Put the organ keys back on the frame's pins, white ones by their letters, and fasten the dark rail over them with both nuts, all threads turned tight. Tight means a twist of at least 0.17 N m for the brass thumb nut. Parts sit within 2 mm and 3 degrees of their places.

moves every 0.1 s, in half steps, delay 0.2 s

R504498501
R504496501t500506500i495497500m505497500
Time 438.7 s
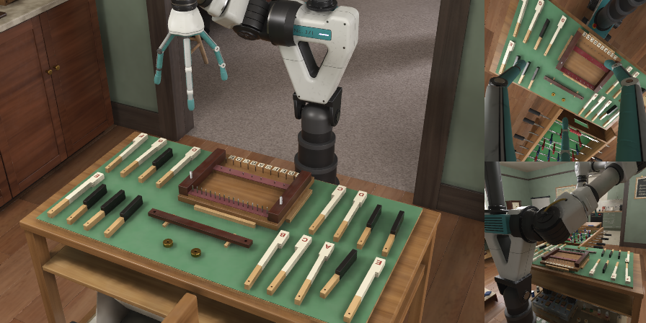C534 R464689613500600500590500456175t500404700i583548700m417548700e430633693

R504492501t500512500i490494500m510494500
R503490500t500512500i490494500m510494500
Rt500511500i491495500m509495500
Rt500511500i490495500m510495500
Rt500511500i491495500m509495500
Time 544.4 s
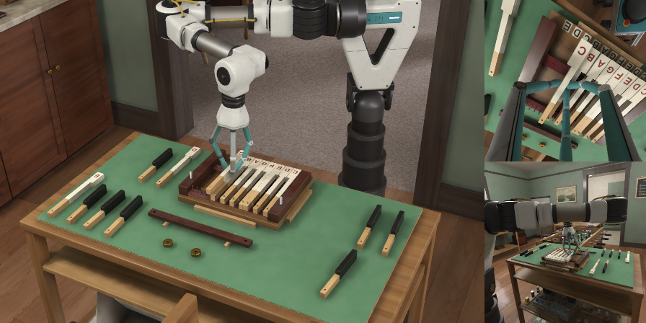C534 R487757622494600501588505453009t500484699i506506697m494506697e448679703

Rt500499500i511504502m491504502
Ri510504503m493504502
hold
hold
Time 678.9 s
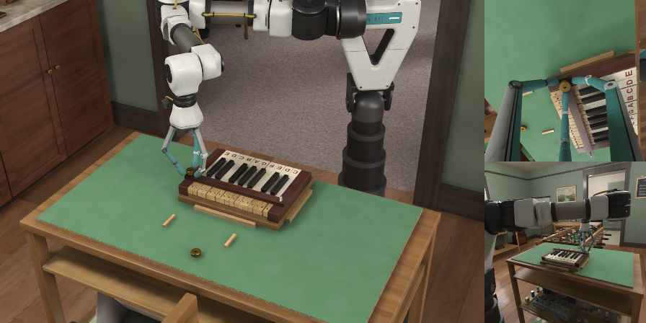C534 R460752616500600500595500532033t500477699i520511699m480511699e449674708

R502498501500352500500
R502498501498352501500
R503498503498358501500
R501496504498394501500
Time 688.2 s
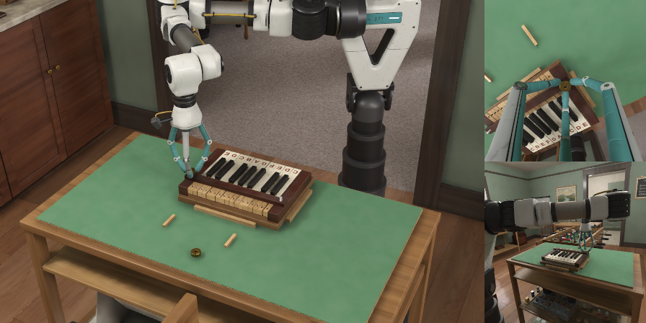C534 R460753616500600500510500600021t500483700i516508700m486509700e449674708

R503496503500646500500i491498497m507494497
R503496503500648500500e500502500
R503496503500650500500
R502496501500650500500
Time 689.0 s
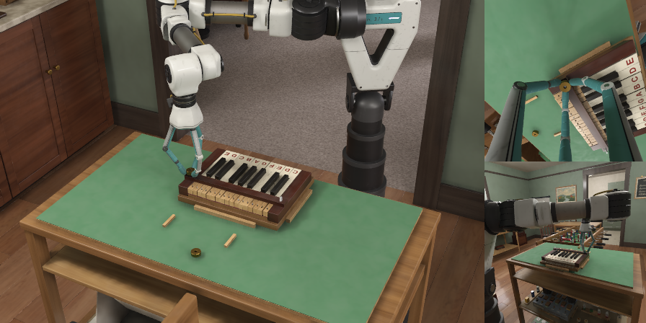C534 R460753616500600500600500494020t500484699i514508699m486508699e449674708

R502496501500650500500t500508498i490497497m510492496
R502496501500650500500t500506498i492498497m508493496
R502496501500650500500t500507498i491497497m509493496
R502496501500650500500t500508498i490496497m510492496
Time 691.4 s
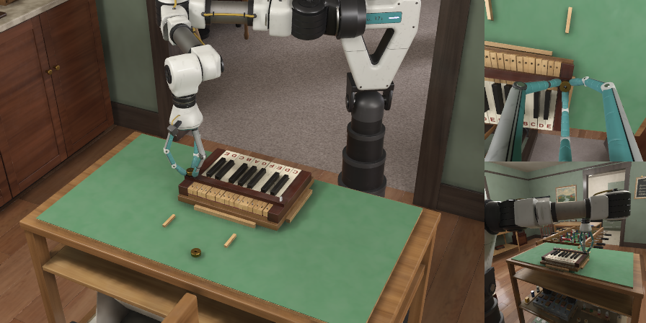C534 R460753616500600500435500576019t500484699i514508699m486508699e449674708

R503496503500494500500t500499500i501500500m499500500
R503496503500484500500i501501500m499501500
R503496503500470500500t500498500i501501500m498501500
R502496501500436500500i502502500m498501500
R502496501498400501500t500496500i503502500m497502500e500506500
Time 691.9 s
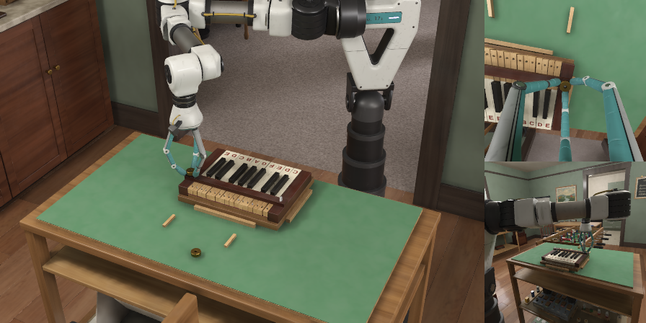C534 R460753616500600500432500573023t500482699i516509699m485509699e449674708

R502496501498372501500m497502500
R502496501498360501500m497502500
R501498502500354500500t500499500i501501500
R501498502500352500500
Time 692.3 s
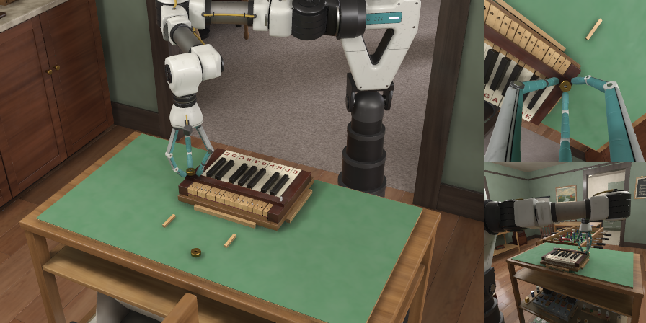C534 R460753616500600500405500530031t500478699i519511699m482511699e449674708

R502498501500350500500
R502496501500350500500e499504498
R502496501498352501500
R502496501498352501500
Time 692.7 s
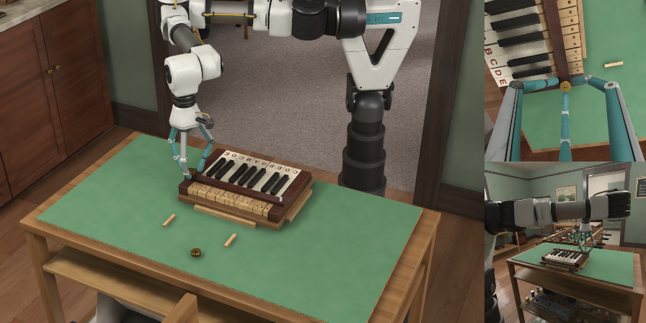C534 R460753616501600500411500454033t500477700i520512699m480512699e449674708

R501498504498352501500
R503498503501350502500
R503498503501350502500
R502496501501350502500e499504498
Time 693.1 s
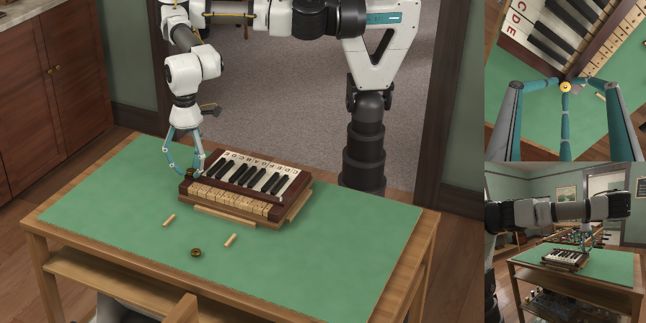C534 R460753616500600499471500404033t500477700i520512699m480512699e449674708

R502496501500350500500
R501496502500352500500
R501498502500352500500
R502498501500352500500
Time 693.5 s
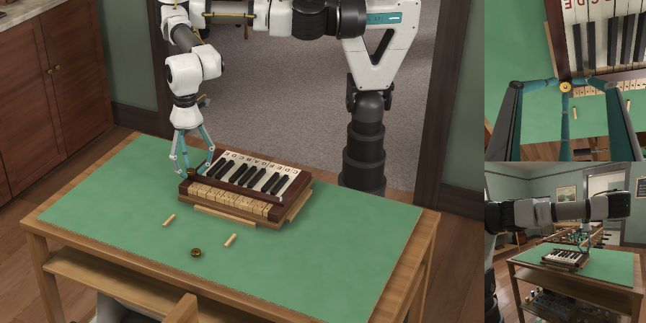C534 R460753616500600500548500412033t500477700i520512699m480512699e449674708

R502496501500350500500e499504498
R502496501500350500500
R502496501498350501500
R503498503498350501500
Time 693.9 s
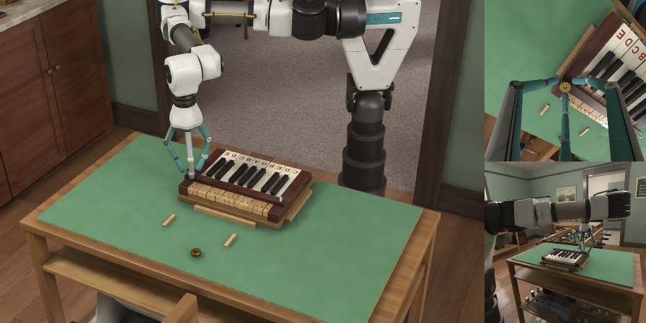C534 R460753616500600500596500473033t500477700i520512699m480512699e449674708

R503498503498352501500
R503498503500352500500e499504498
R501496502500352500500
R501496502500350500500
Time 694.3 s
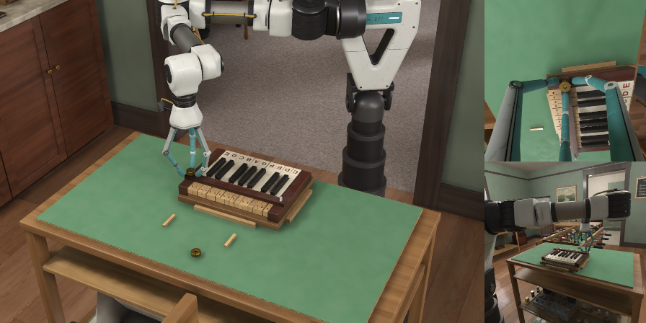C534 R460753616500600500587500550033t500477700i520512699m480512699e449674708

R501496502498350501500
R502498501498358501500
R502498501498394501500
hold
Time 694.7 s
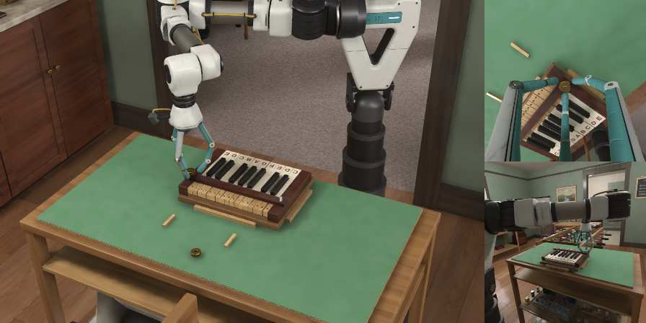C534 R459753616501600500525500597033t500477700i520512699m480512699e449674708

hold
hold
R503496503
hold
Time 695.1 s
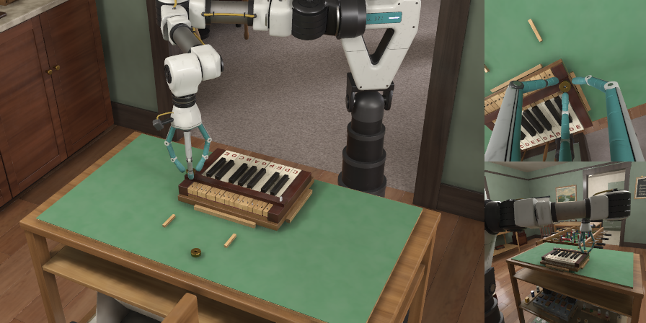C534 R459753616500600500489500599033t500477700i520512699m480512699e449674708

Rt500503500i498499500m502499500
R502496501500504500500t500505500i496498500m504498500
R502496501500508500500t500505500i496498500m504498500
R502498501500516500500t500505500i497497500m504498500
R502498501500528500500t500501500i497497500m504498500e499508498
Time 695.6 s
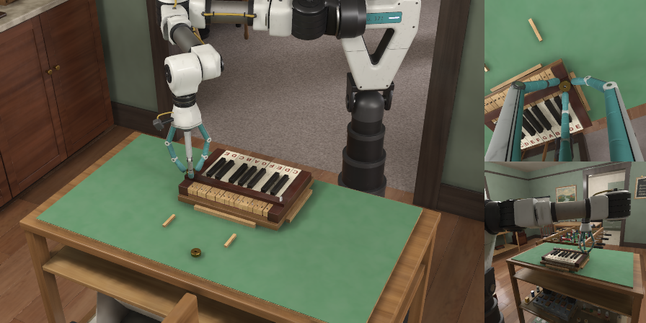C534 R460753616500600500490500599026t500481700i517510699m483510699e449674708

R501498504500564500500t500504499i497498499m504498499
R501498504500600500500t500508497i492496497m508495497
R501496504500628500500t500512496i487494495m511492495
R503496503500640500500t500510496
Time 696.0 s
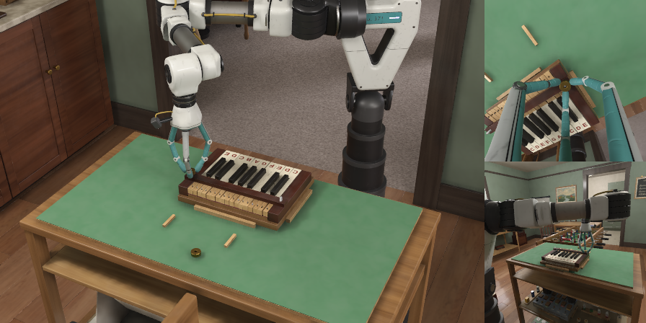C534 R460753616501600500510500600021t500483700i515507699m486509699e449675708

R503496503500646500500i488496496m511491495
R502496501500648500500e499504498
R502496501502650499500i488497496
R502496501502650499500
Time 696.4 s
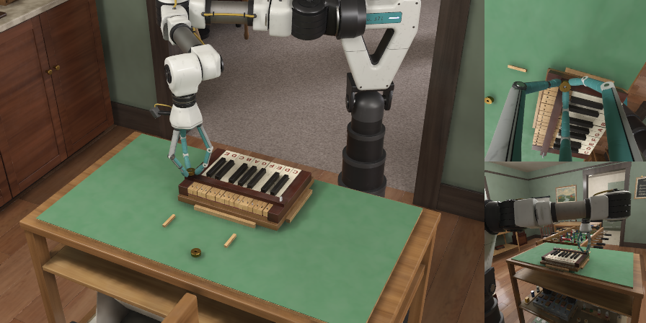C534 R459753616500600499574500567019t500484698i514507698m487509699e449674708

R502496501500650500500
R503496503500650500500
R502496501500650500500
R502496501500650500500e500502500
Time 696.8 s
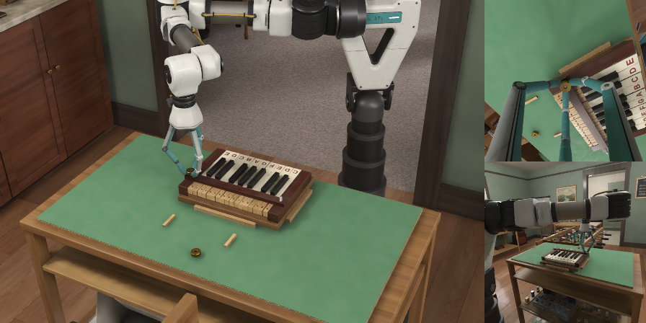C534 R459753616500600500600500494019t500484698i514507698m487509699e449674708

R502496501500648500500t500509498m511490495
R502496501500648500500
R501496502500650500500
R501496502500650500500e499504498
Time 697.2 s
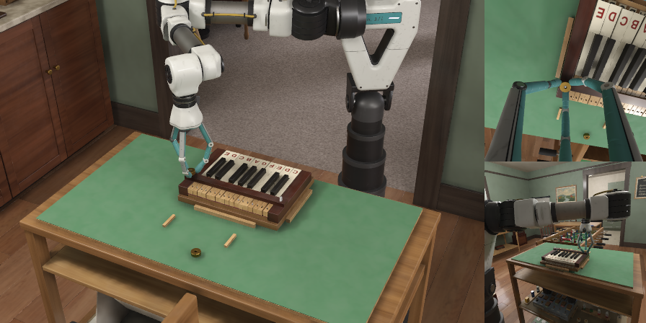C534 R460753616500600500565500424019t500484699i514507698m487509699e449674708

R501496502500650500500
R501496502500650500500
R501496502500650500500i487497496m510490495
R501496502500650500500
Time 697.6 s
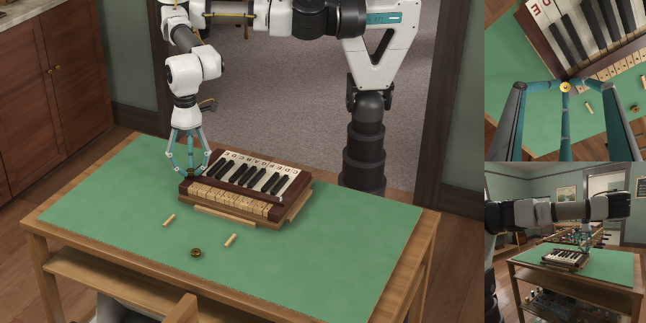C534 R460753616500600500492500400019t500484699i514507698m487509699e449674708

R501496504500650500500
R501496504500650500500e500502500
R501496504500650500500
R501496504500650500500
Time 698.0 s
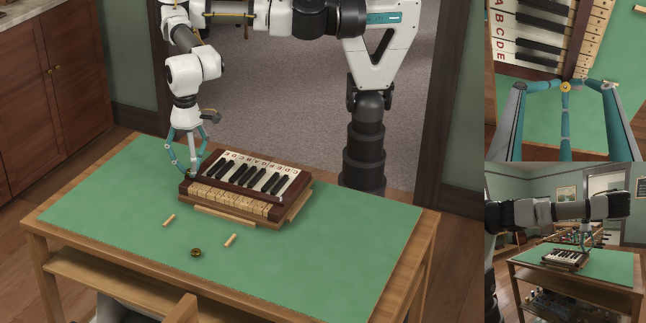C534 R460753616500600500423500436019t500484699i514508698m486508699e449674708

R501496504500648500500
R501496504500648500500
R501496504500650500500e500502500
R501496504500642500500
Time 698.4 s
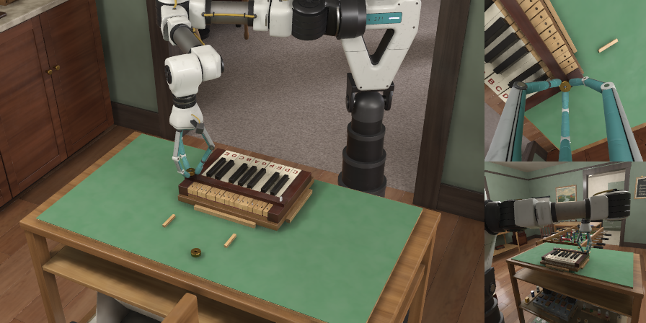C534 R460753616500600500401500511019t500484699i514508698m486508699e449674708

R501496504500606500500
R503494503500562500500
hold
hold
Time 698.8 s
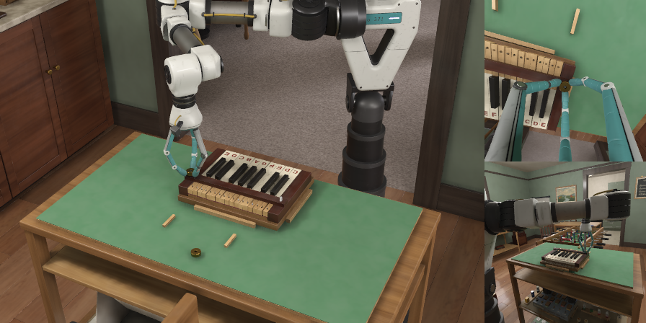C534 R459753616500600500430500572019t500484699i513508698m486508699e449674708

hold
hold
R503496503500498500500t500507498i491498497m508493497
R503496503500492500500t500502499i497499499m503498499
R503496503500484500500t500499500i501500500m499500500
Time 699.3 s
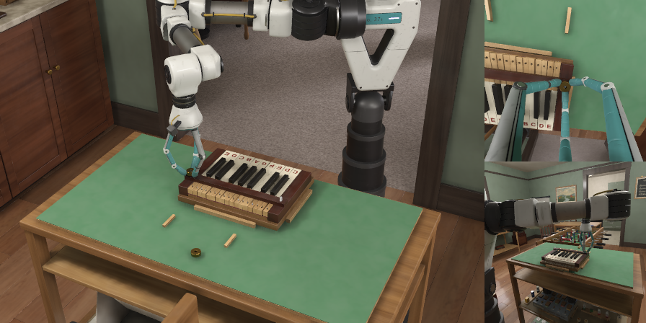C534 R459753616500600500435500576019t500484699i513508698m486508699e449674708

R503496503500470500500t500499500i501501500m499501500
R503496503500436500500t500499500i501501500m498501500
R503496503498400501500t500498500i502501500m498501500
R503496503498372501500t500496500i503502500m497502500e500504500
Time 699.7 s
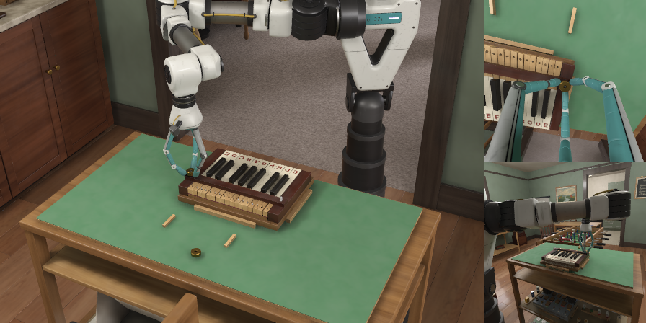C534 R459753616501600500428500570023t500482699i515509699m485509699e449674708

R502496501498360501500
R502496501501354502500i502502500m498501500
R502498501501352502500t500499500i502501500
R502498501500352500500t500499500m499501500
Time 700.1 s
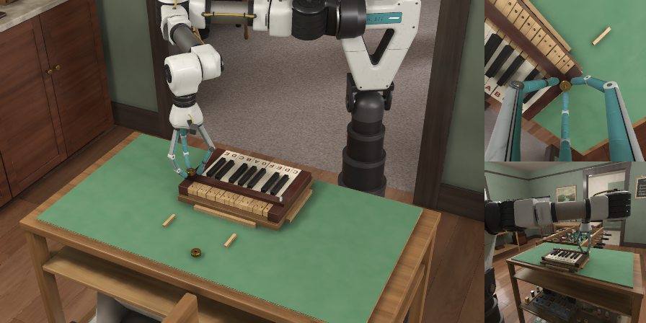C534 R460753616500600500401501512030t500478699i518511699m482511699e449674708

R501498502500350500500e499506498
R501496502500350500500
R502496501500350500500
R503498503500352500500
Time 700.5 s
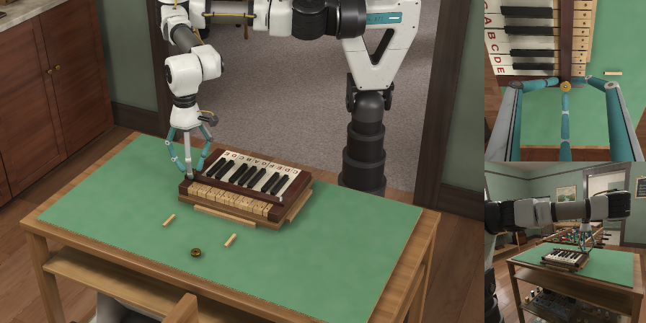C534 R459753616500600500422500438033t500477699i520511699m480512699e449674708

R503498503500352500500
R502498501500352500500
R502496501498350501500
R502496501498350501500e500504500
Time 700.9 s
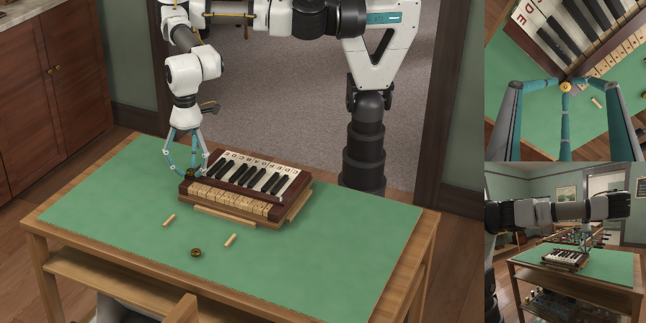C534 R460753616500600500490500401033t500477699i520511699m480512699e449674708

R502496501500350500500
R501496504500350500500
R502498501500350500500
R502498501500352500500
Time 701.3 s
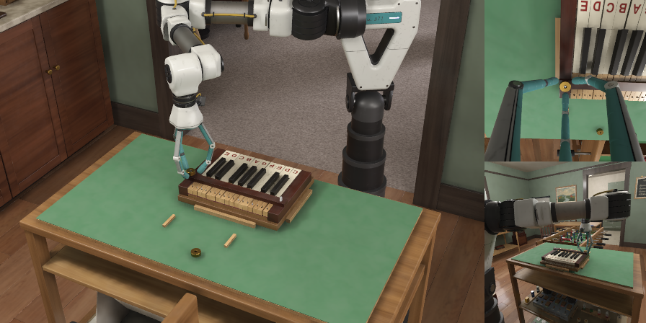C534 R460753616500600500564500423033t500477699i520511699m480512699e449674708

R502496501498352501500
R502496501498352501500e500502500
R503496503498350501500
R503498503499350502500
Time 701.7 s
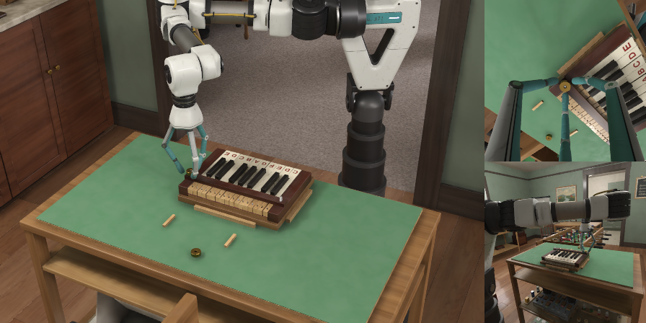C534 R460753616501600500600499492033t500477699i520511699m480512699e449674708

R501498504501350502500
R502498501501350502500e499502498
R502496501500350500500
R502496501500352500500
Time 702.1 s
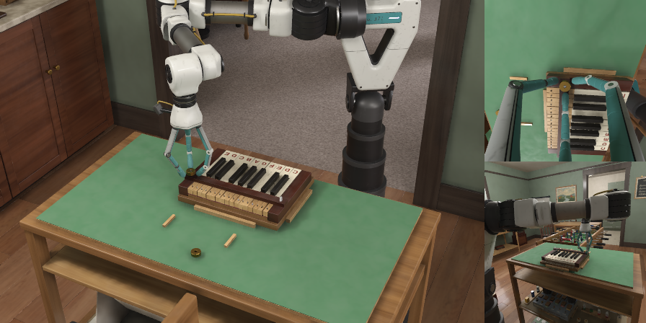C534 R459753616500600500575500566033t500477699i520511699m480512699e449674708

R501496504500358500500
R503498503500396500500
R502498501500438500500
hold
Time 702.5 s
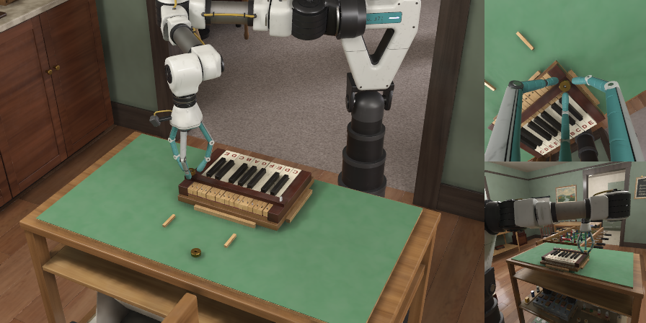C534 R459753616500600500507500600033t500477699i520511699m480512699e449674708

hold
hold
hold
R503496503498504501500t500502500i499499500m501499500
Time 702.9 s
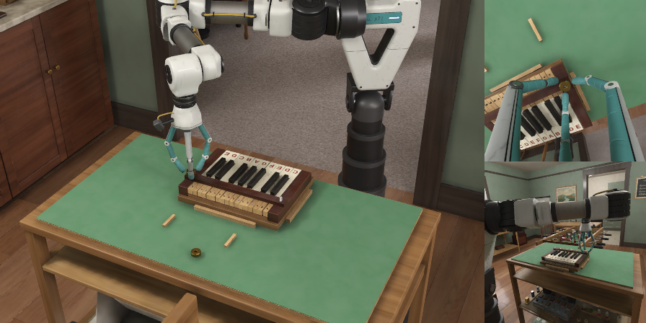C534 R460753616500600500489500599033t500477699i520511699m480512699e449674708

R503496503498508501500t500505500i497498500m503498500
R501496504500516500500e499508504
R501498502500528500500t500505500i497499500m503498500
R502498501500564500500t500500501i497499501m503498501
R502498501500600500500t500499500i497498501m503498501
